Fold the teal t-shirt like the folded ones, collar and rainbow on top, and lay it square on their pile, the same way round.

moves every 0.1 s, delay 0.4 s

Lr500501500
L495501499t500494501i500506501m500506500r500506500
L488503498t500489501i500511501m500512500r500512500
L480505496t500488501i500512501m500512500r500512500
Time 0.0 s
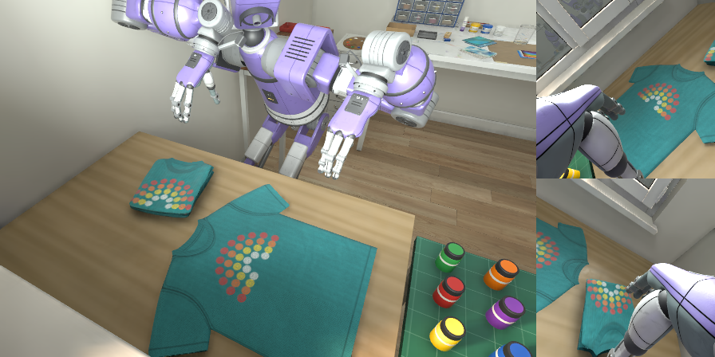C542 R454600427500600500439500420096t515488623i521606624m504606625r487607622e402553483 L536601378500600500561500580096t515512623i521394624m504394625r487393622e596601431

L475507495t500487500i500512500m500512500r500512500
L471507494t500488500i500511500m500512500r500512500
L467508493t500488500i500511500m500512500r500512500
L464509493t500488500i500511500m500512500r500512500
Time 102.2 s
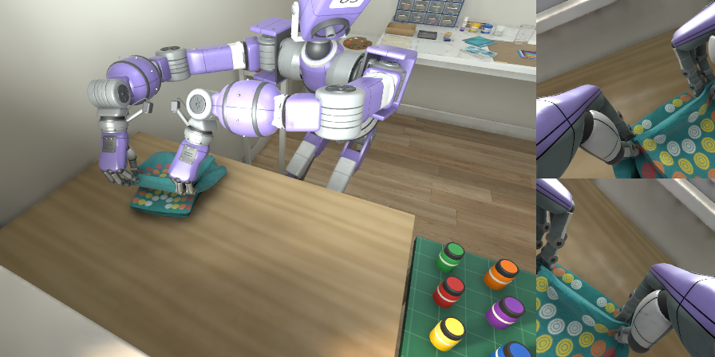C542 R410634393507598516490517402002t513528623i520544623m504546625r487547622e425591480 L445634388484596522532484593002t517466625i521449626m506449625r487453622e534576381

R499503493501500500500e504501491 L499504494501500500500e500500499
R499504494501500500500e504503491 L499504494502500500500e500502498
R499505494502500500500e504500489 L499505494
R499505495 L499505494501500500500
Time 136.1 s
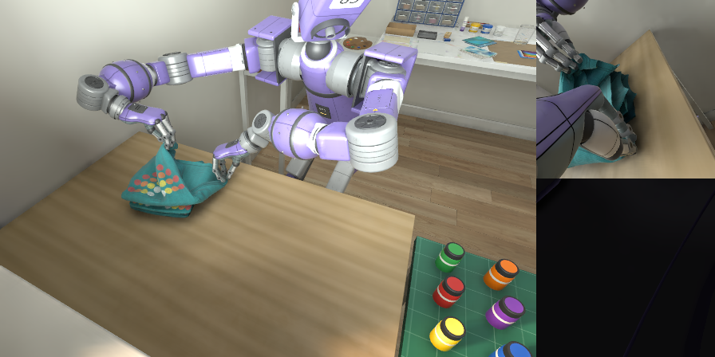C542 R429624425536593495592463486000t515534624i521548625m505549627r487548622e423598489 L466652420483598489598515484000t515462625i522448626m503453625r488453621e550587371

L499492499
L499490499t503469486i497519491m502508495
L499489500t502477491i498515494m502505497
L499488500t501480493i498513495e500488501
L499488500e501487501
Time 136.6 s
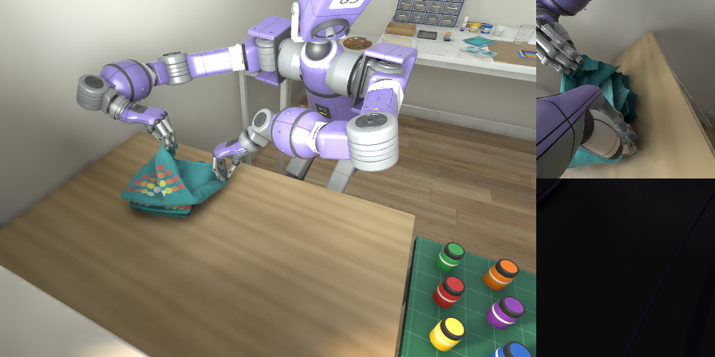C542 R429624425536593495592463486000t515534624i521548625m505549627r487548622e423598489 L466650420483598489598515484000t515462625i522448626m503453625r488453621e550586371

L498488501t500479492m501506497e500491501
L497488501499499501500e499491501
R500501500500500499500 L496490501
L496489501499500500500
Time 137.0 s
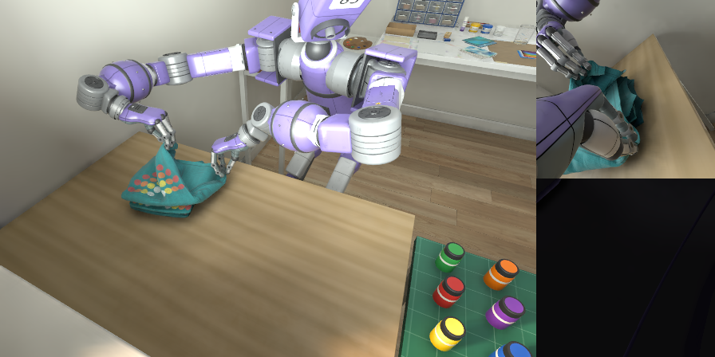C542 R429624425536593495592463486000t515534624i521548625m505549627r487548622e423598489 L465645420483598488598515484000t516462626i523448626m504452626r488453621e551581371

L496491501498500500500
L496492501
L497495501
L498497500
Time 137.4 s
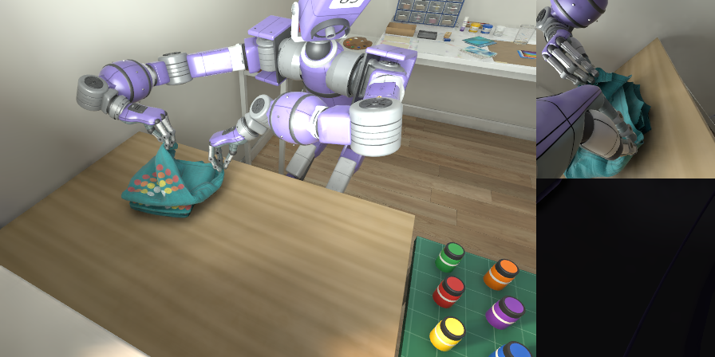C542 R429624425537593495592463486000t515534624i521548625m505549627r487548622e423598489 L464640420482598487598516485000t516462626i522448626m503452626r488453621e549578372

hold
hold
hold
hold
